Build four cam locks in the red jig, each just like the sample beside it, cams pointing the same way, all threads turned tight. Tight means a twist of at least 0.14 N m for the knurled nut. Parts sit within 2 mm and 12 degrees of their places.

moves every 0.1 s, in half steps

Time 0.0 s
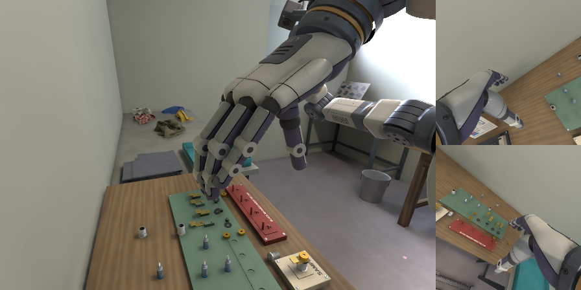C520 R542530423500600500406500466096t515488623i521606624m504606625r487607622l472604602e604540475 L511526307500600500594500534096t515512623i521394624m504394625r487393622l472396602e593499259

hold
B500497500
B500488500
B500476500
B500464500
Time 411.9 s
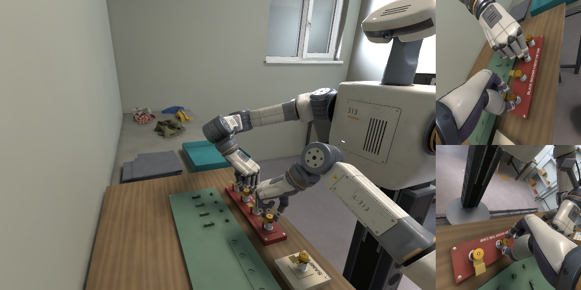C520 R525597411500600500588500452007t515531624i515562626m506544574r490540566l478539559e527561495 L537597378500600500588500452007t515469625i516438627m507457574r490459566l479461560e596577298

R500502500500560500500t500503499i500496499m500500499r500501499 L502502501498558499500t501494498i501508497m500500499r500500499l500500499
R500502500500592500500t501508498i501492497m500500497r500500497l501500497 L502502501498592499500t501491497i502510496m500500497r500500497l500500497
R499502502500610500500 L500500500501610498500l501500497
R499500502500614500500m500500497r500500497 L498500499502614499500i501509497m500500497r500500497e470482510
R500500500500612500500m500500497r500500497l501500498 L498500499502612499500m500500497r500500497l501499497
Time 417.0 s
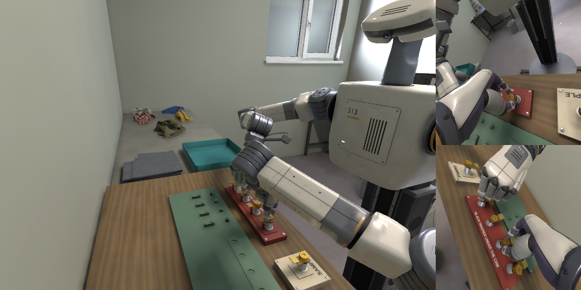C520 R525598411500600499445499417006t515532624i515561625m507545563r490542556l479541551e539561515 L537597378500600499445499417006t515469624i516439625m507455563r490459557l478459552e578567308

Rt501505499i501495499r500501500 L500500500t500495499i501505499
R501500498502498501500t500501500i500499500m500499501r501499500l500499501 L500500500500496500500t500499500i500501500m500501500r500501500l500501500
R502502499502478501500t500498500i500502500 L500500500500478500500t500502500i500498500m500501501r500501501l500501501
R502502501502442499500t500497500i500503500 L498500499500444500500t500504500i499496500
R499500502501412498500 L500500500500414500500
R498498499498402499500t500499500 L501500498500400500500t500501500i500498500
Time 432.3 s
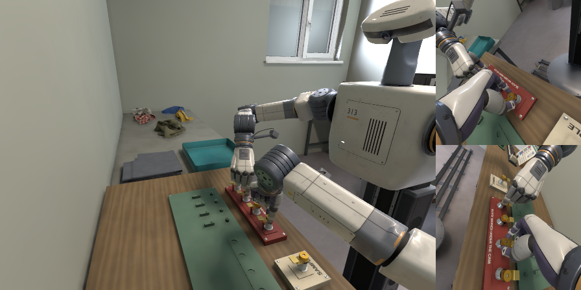C520 R525598412500600501499500400009t514530624i515563625m507544566r490542559l478540553e538558516 L536598378500600499500499400009t516470625i515434625m507456565r490460558l478460553e587569300

R501500498500402500500 L501500498502402501500i500499500
R501498498498400499500 L500500500500402500500t500502500m500501504r500500502l501501502
R500500500501398498500 L502500501500400500500t499501500m499500506r500499505l501502503
R500500500500400500500 L502500501499400502500t499501500m499500506l500501505
R500500500500400500500i500501500m499500502r500500502l500500502e459500422 L500500500501400502500m500500505r500501503l500500504
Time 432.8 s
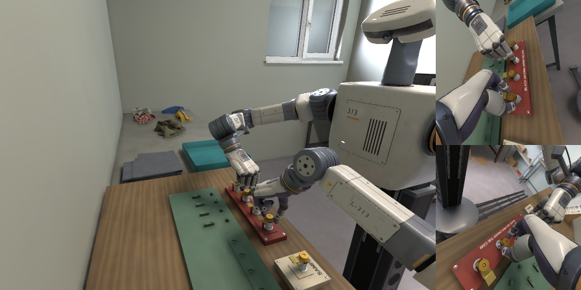C520 R525598411500600500575500434009t515529624i515563625m507544566r490542559l478540553e530560503 L537598378500600499575499434011t515472625i515434625m506457571r491459562l479462557e596571294

R500500500500420500500 L500500500502420501500m500500502r500501503
R498498499500458500500 L498498501502458501500m500500502
Ll500500501
Lr499500502
hold
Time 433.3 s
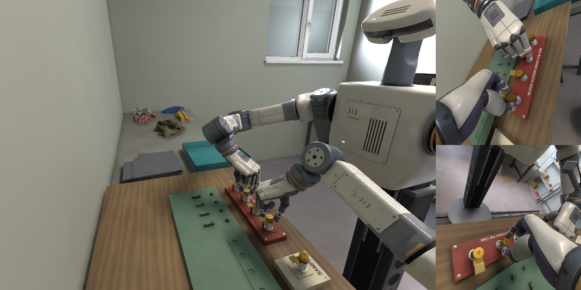C520 R525598411500600500590500457010t515529624i515565625m506544568r490542561l478540555e526560494 L537597378500600500590500457011t515472625i515434625m506457574r490460565l478461559e595574296

hold
Lr500499500
R500502500
hold
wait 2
R498500499500502500500t500503501i500497501m500500506r500499505l501499504 Lt500495500i500505500
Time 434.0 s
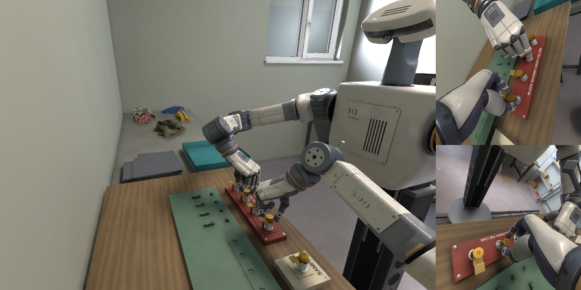C520 R525598411500600500590500457010t515529624i515565625m506544568r490542561l478540555e526560494 L537597378500600500590500457011t515472625i515434625m506457574r490460566l478461559e595574296

R498500499500504500500 L501502498500504500500
R500500500500512500500t500503500i500496500 L501502498500512500500t500495500i500505500
R500500500500524500500t500501500 L500500500500526500500t500498499i500502499
R500502500500552500500t501505499i501493498 L500502500498552499500t500494498i501506498m500499499r500500499
R498502499500578500500t501509497i501490497m500500497r500500497l500500497 L500502500498578499500t500491497i501509497m500500497r500500497l501499497
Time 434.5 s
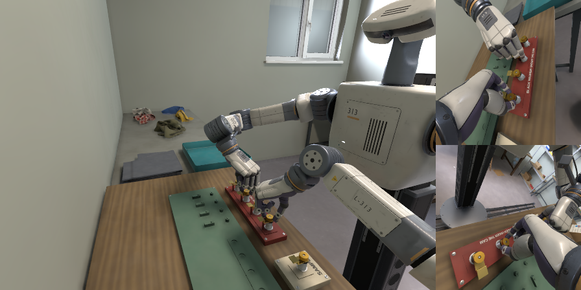C520 R525598411500600500580500440007t515531625i515562626m506544574r490541565l479539559e528560499 L537598378500600499580500440006t515469624i515438625m506457574r490460565l478461559e596572295

R499500502500594500500t501509497 L500500500501592498500
R499500502500598500500t501509498m500500497 L500500500502598499500m500500497r500500497e484490506
R500500500500600500500m500500497r500500497l501501498 L500500500502600501500m500500497r500500497l501499498
R500500500498600499500m500500497l501501498 L499500502500600500500t499493498m500500497l500500498
R500500500498592501500t503508498m500500497r499500497l501501498 L499498502500594500500m500500497r500500497l500500498
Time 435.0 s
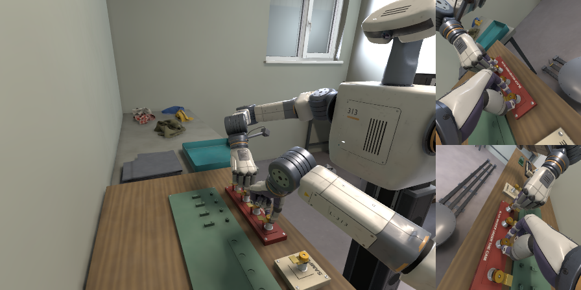C520 R525598411500600501509501400005t513532624i515561625m506544569r491541561l479540555e537558514 L537598378500600499510499401005t516467624i515438625m507456569r490460561l479460555e590569297

R500500500498578499500m500500497r499500497l500500498 L499498502500578500500m500500497l500500498
R498500499500548500500e504496507 L500500500500550500500m500500497r500499497l500499498
R498500499500520500500m500500497r500501497l500500498
Lm500500497r500499498l500499498
R500500500t504509497m500500497l500501498
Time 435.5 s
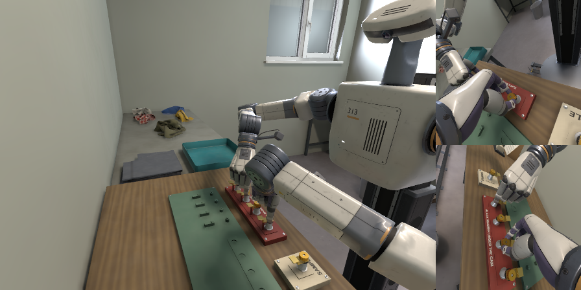C520 R525598411500600500473500404006t513532624i516561625m507544565r490541557l479540552e539557517 L537598378500600500473500404005t517467624i515438625m507456565r490459557l478459552e584567302

hold
Rt502505499i500496499m500500499 Lt499497499i501504499
R500502500500498500500t500500501i500499500m500500501l500499501 L500500500500498500500t499500500i500500501m500500501l500500501
R500502500500478500500t500498500i500502500m500500502 L500502500500476500500t500502500i500498500r500500501
R502502501500444500500t500496500i500504500 L500502500500444500500t500503500i500497500
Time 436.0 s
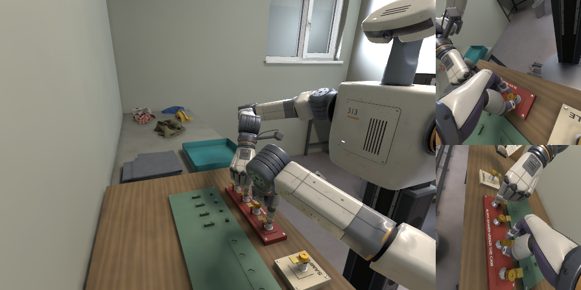C520 R525598411500600500479500402008t513530625i515562625m507544564r490541557l478540552e539557517 L537598378500600499479499402007t517469624i515437626m507456564r490459557l478459552e585568301

R500500500500418500500t500496500i500504500 L501502498500418500500t500503500
R500500500500408500500 L501500498500408500500
R500500500500406500500t501498500m500500502r500499502l501500502 L501500498502406501500t499502500i500499500m500500505r500501503l501502503
R500500500500406500500m500501504r500499504 L500500500502406501500i500499500r500502503
R500498500500424500500i500501500m500500504l501499505 L500500500502424501500m500500503r500502503l500500503
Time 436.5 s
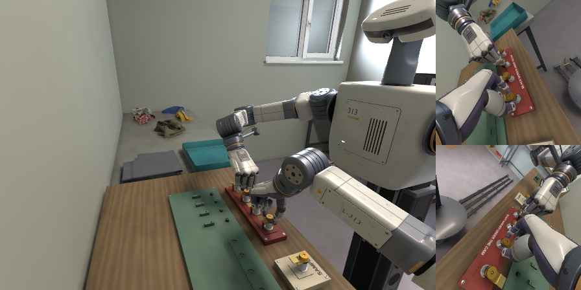C520 R525598411500600500552500414014t514526625i515566626m507544567r490541559l479540553e533558508 L537598378500600499552499415012t516472624i515434626m507457568r490460560l479460554e595570293

R499498498500460500500t501500500m500501504r500500506 L500498500501460502500t499501500m500500502r500500502l500500503
R498500499500486500500m500500502l500500503 Lm500500502r500500502l500500503
Rm500500502r500500504l500500502 Lr500500502l500500502
Rm499500502l500500502 Lm500500502r500500502l500500502
Rt501506500i500495500m499499504r500500502 Lt500496500i500506500m499500504r500499503l501501502
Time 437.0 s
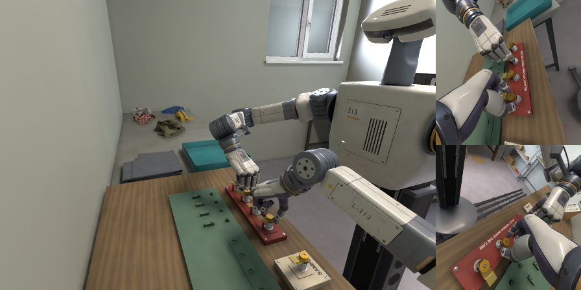C520 R525598411500600500567500425014t515526625i515567626m507544571r490540565l479539558e530559504 L537598378499600500567501425013t515473624i515433626m507457570r490461563l478460558e597570293

R500500500500502500500r500500501
R502500501500504500500t500506500i500494500 L499500502499502498500i500506500
R502500501500508500500t500505500i500494500 L499500502499506498500t499497500i500502499
R500500500500512500500t500504499i500495499 L500500500500512500500t499501500i500503499
R500502500500518500500t502511496i502489496m500500497r500500498l500500498 L500500500500520500500t500493498i501509497m500500499l500500499
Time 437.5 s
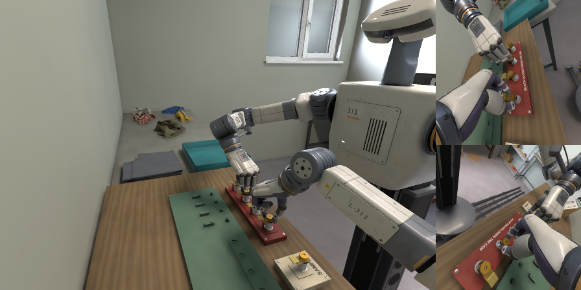C520 R525598411500600500563500422006t515532625i515562626m506543575r490540566l479539559e531559505 L537598378500600499563500423007t515470624i515438625m506457574r491460566l479461560e596570293

R500502500500524500500t502518493i503482492r500500497l501500497 L500500500500526500500t502486496i503516495m500500497r500500497l500500497
R499500502500530500500t502520492i503481492m500500497 L500500500500530500500t502481493i504520492
R499500502500530500500t503521493m500500497r500500497l501501497 L500500500500530500500m500500497l501500497
R500500500500530500500m500500497r500500497 L502500501500530500500t501482494m500500497r499500497l501499497
R500498500500530500500m500500497l500500498e509488519 L502500501500530500500m500500497
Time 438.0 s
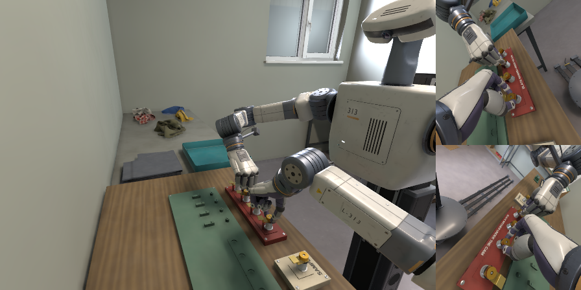C520 R525598411500600500543500410004t513533624i516560625m506544570r490540562l479540555e534559510 L536598378499600499543500410005t516468624i517440625m506456570r490460562l479461556e594569294

R500498500500530500500t505520493m500500497r500500497l500500498 L502500501500530500500m500500497r500500497l500500498
R499500502499530502500 L502500501500530500500m500500497r500499497l500500498
R500500500499528502500t506520493m500500497r500501497l500501498 L502500501500528500500
R499500502500526500500 L502500501501526498500m500500497r500499497l500499498
R498500499500524500500t507520493m500500497l500501498 L502500501499524498500
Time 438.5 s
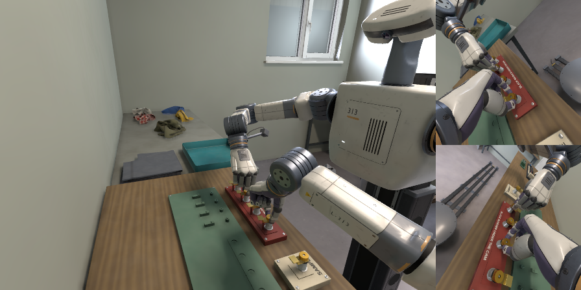C520 R525598411500600500519500402004t512533624i516560625m506544566r490541558l479541552e536557514 L536598378499600500520500402005t517468624i518440625m506456566r490459558l479460553e592569296

R500498500500520500500m500500497r499501498 L502500501500522500500
R500498500500512500500 Lm500499498r499499499l500499499
R500500500500506500500
Rt507520493i503482493m500501499r500502499l500501500
hold
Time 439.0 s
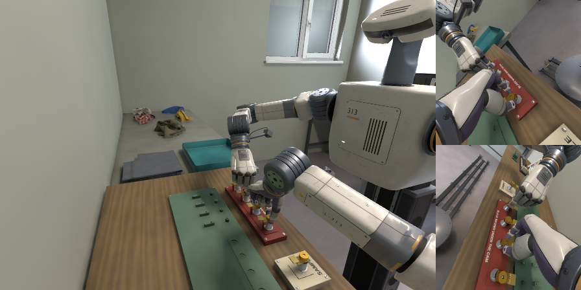C520 R525598411500600500510500400005t513533624i516560625m506544563r490542556l478541551e537556515 L536598378499600500510500400005t517468624i518440625m506455563r490458556l478459551e590569297

hold
R500500500500498500500t504510497i502491497r500499500 L502500499498498499500t500491497i500510497
R499500502500492500500t499500500i500499500m500499500l500499500 L501500498498492499500t500501500i500501500e502492494
R499500502500466500500t500498500i500502500 L501500498498466499500t500502500i500498500
R500500500500436500500t500496500i499504500 L501500498500436500500t500504500i501496500
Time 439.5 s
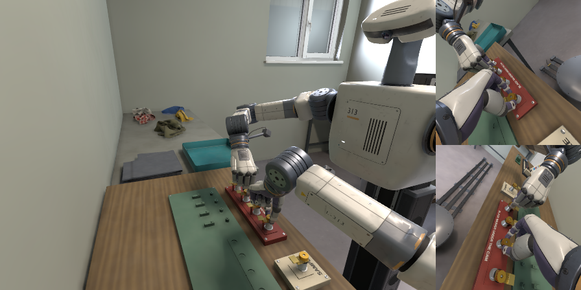C520 R525598412500600500519500402007t512531624i516562625m506544563r490542556l478541551e536557514 L536598378500600499519499402008t517470624i517439626m506455563r490458556l478459551e591567295

R501500498500420500500t500496500 L502502499500420500500
R501500498500416500500t500497500 L501500498502416501500t500502500
R500500500500416500500t501498500i500501500m500500502r500498502l500500502 L500500500502416501500
R500500500500422500500t502499500i500501500m500499507r500499506l501499503e467500439 L499500502502422501500
R500500500500448500500i500501500m500499506r500499505 L499498502500448500500i500499500m500500502r500501501l500501501
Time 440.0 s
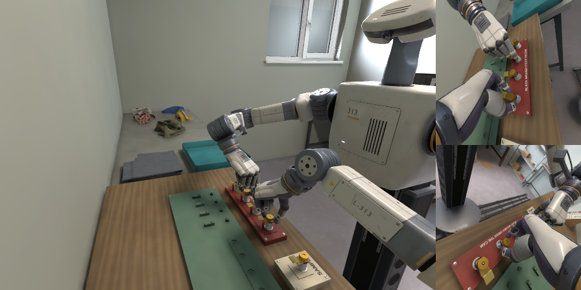C520 R525598411500600500578500437012t514527624i515566625m506544565r490540558l478541553e529559500 L537598378500600500578500437012t517473624i517435626m506455563r490458556l478459551e596570293

Rl501498503 L500498500500478500500i499499500m500501505r500502503l501502502
Rm500500502r500500502l501498503 L500500500t499500501i498498500m500500506r500501506l501502505
R500500500502500501500m500500502r500500502 Lm500501505
Rm500500502r500500502 Lt499500500m500500502l500500503
Rm500500502r500500502l500501502 Lm500500502
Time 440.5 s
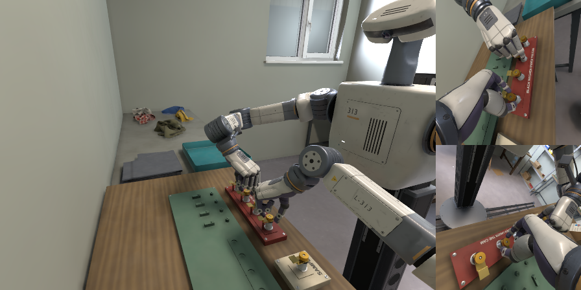C520 R525598411500600500583500445012t515527624i515566625m506543570r490540563l479538556e527559498 L537598378500600500583500445013t516473625i516433626m506456569r490459562l478461556e596571294

Rt500504500i500495500m500501504r500500503l500501503 Lt499494500i499505500m500500505r500500504l500500503
Lt500495500i500505500l501500503
R499500502500504500500t500504500i500495500 L500500500500504500500i500506500
R500500500500508500500t500504500i500499500 L500500500500508500500i500503499
R500500500500516500500t501502500i501496499 L500500500500514500500t500492498i501508498m500500499r500500499l500500499
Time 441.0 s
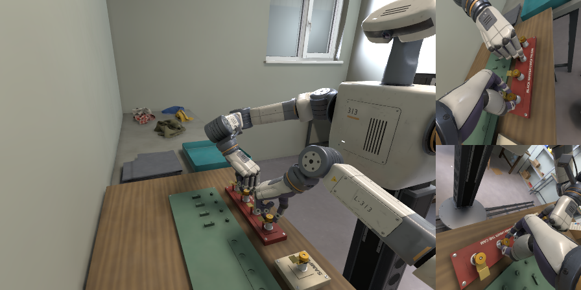C520 R525598411500600500582500443008t515531624i515563626m506544574r490540566l479539559e528559498 L537598378500600500582500443007t515469625i515437626m506457574r490459566l479461559e596570294

R500500500500524500500t501509497i502489496m500500498r500500498l500500499 L500500500500522500500t501487496i502513496m500500497r500500497l500500497
R499500502500528500500t502516495i503482494m500500497r500500497l500500497 L500500500500528500500t501486495i502514495l501500497
R498500499498530499500t502518494i503481493m500500497l501500497 L500500500500530500500t500492497i501509497m500500497r500500497
R498500499498530499500i503481493m500500497r500500497 L500500500500530500500t499493498m500500497r500500497l501499498
R498500499500530500500t503519493m500500497r500500497l501501498 L498500499500530500500m500500497l501500498
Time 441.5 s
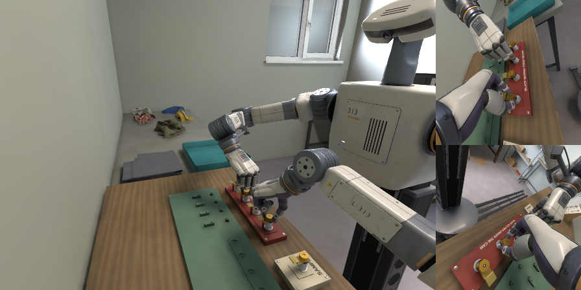C520 R525598411501600500566499425005t514532624i516560625m506544570r490540563l479539556e530559504 L537598378500600500567500426006t516468624i515438625m506456570r490460562l479461556e596569293

R498500499499530502500m500500497l500500498 L498500499500530500500m500500497r500500497l500500498
R498500499499530502500m500500497r500500497l500500498 L500498500500530500500m500500497l500500498
R498500501500530500500t505518494m500500497l500500498 L500500500500530500500m500500497r500499497l500500498
R498500499500528500500 L500500500500528500500
R498500499500526500500t506518494m500500497r500501498l500501498 L500500500500524500500m500500497r500499498l500499498
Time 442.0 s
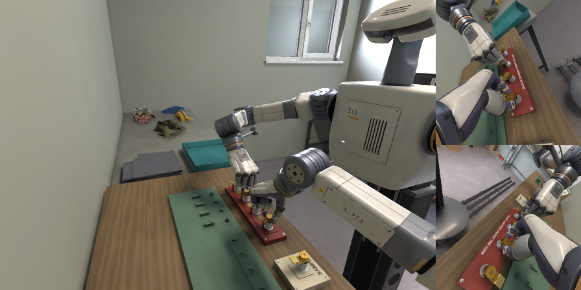C520 R525598411500600500546500411005t513532624i517561625m507544566r490540559l479540553e533558509 L536598378499600500546500411006t516468624i515438625m506456566r490459558l479460553e595567293

R498500499499522502500 L500500500500522500500
R498500499500516500500 L500498500500516500500
R498500499500508500500m500501498r499501499l500501499 Lm500499499r500499499l500499499
L500500500501502498500
L500500500
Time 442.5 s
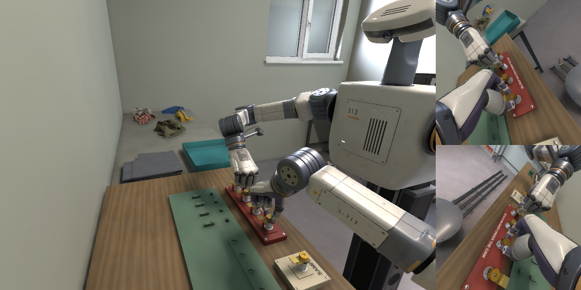C520 R525598411500600500535500406006t514532624i517560625m507545563r490542557l478541551e535558511 L536598378500600500535500406006t516468624i515438625m507455563r490458557l478459551e594567294

Rt506519493r500501499
Rt504515496i501487496 Lt499494498i501506498r500499499
Rt501505499i500495499 L500500500500498500500t500498500i501502500r500499500
R496500499500496500500t498498500i500501500r500499501 L500500500500496500500t500501500i500499500r500501500
R496500499500488500500t498496500i500503500 L500500500500488500500t500503500i500497500r500501500
R498502499499480502500i500503500 L500500500500482500500t500503500i499497500
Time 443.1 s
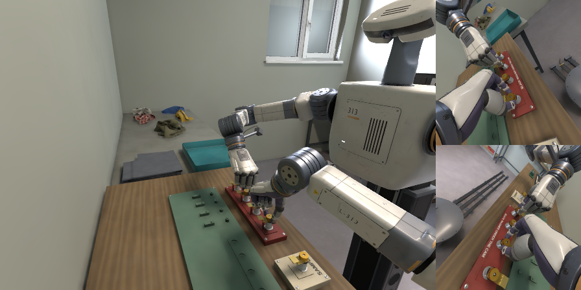C520 R525598411500600500538500408009t515530624i517563625m507545562r490541557l478542551e534558511 L537598378500600500539500408009t516470624i515436626m507455563r490458556l478459551e594567293

R498500499500484500500 L500500500500486500500
Rt500499500 Lt500502500i500498500m500501503r500501502l500501502
Rt501499500i500501500m500499505r500500502l500499504 Lm500502504r500501506l501502505
Ri499502500m500498507r500499506l500499503 Lm500501507l500501504
Rt501499500m500499508l501497504 Lm500500505
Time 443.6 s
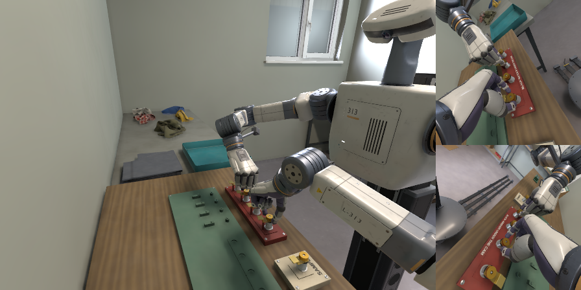C520 R525598411500600500545500410012t514528624i516565625m507544566r490541560l478541554e534558509 L537598378500600500544500410012t516472624i515433625m507457567r490459561l478460555e595567293

Rt501505500i499496500m500500508r500499506l501498506 Lt499496500i500505500m500499507r500501505l501501505
R500502500500502500500t500504500r500500504
R500502500500504500500t500504500i500495500 L498502499500504500500i500505500
R502500501500508500500t500499500i500498499 L498500499500508500500t500496500i500506500
R500500500500514500500t501507498i501491497m500500499r500500499l500501499 L500500500500514500500t501497499i501505498
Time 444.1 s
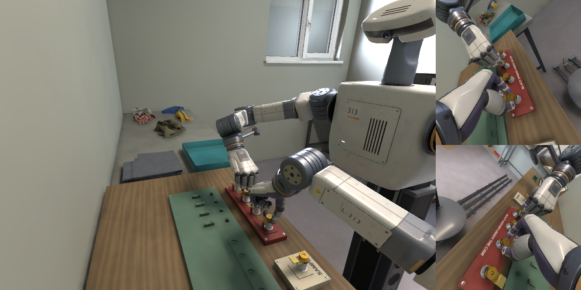C520 R525598411500600500542500409008t515530624i515563626m507544574r490540566l479539560e534558510 L536598378500600500542500409007t515469624i515438626m507456574r490460566l479461560e594567293

R500500500500524500500t502515496i502485495m500500497r500500497l501500497e506488514 L500500500500522500500t501489497i502512496m500500498r500499498l500499498
R499500502500528500500t502520493i503481493l501500497 L500500500500528500500t502482494i503518493m500500497r500500497l500500497
R499500502499530502500m500500497r500500497l501500497 L500500500500530500500t502481493i503518493
R502500501500530500500t503519494m500500497r500500497l501500497 L500500500500530500500t501481493i503519493m500500497r500500497l501500497
R500500500500530500500m500500497 L500500500500530500500m500500497r500500497
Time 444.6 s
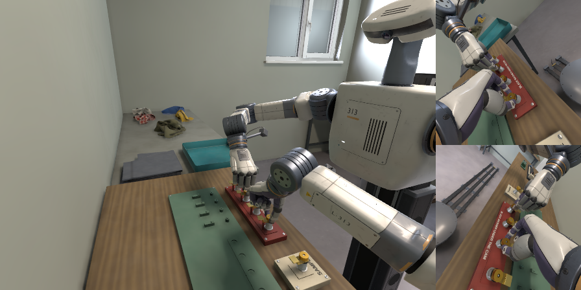C520 R525598411500600500520500402005t514532624i516560625m507544570r490540562l479539556e536556514 L536598378500600500521500402004t516467624i515439625m507456571r491460563l479461556e592567295

R500500500500530500500t503512496i502488496m500500497r500500497l500500498 L502500501498530499500t500482494m500500497l501499498
R500500500500530500500t503507498i501493498m500500497l500500498 L502500501498530499500m500500497r500500497l500500498
R500500500500530500500m500500497r500501497l500500498 L502500501500530500500
R500500500500526500500t504508498m500500497l500501498 L500500500500528500500m500500497r499500497l500500498
R500500500500524500500t505510497i501491497m500500497r500501498 L500500500500524500500
